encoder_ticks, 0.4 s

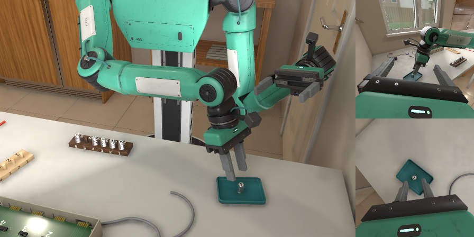R joints 66 -19 -67 59 -131 80 11, 605 300 60, 21 32 -92, 84 -54 0, 36. L joints 4 8 46 133 81 -85 127, 466 381 201, 84 -54 -7, -54 -80 -25, 110. Torso joints 576. Camera 1175 265 584, -81 -15 -56, -19 98 1
2795,1831,1286,2715,553,2955,2175,36,2091,2139,2576,3556,2973,1085,3497,110,576

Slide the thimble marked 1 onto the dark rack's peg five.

2780,1807,1270,2644,549,2904,2148,36,2091,2139,2576,3557,2973,1085,3497,110,576
